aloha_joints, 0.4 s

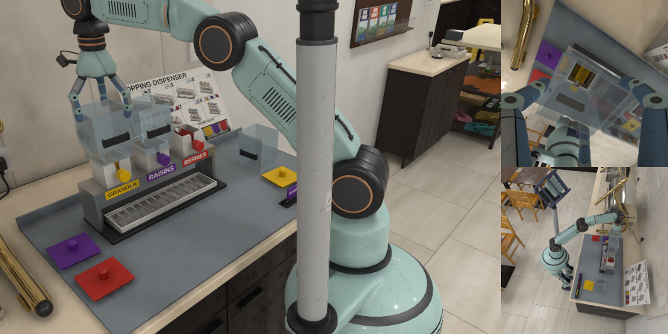R joints -21 39 44 -2 93 110, 578 221 335, 0 0 -100, 2 -100 0, 111, tips 0 -62 147, 57 33 147, -53 31 147. Torso joints 310. Base. Camera -338 643 698, 61 -63 -49, -72 -70 1
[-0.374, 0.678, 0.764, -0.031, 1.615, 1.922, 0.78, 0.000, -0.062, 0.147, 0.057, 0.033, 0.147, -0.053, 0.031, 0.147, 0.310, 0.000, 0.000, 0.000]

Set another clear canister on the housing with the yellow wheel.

[-0.374, 0.670, 0.810, -0.031, 1.577, 1.922, 0.67, 0.000, -0.047, 0.147, 0.033, 0.022, 0.147, -0.030, 0.021, 0.146, 0.310, 0.000, 0.000, 0.000]
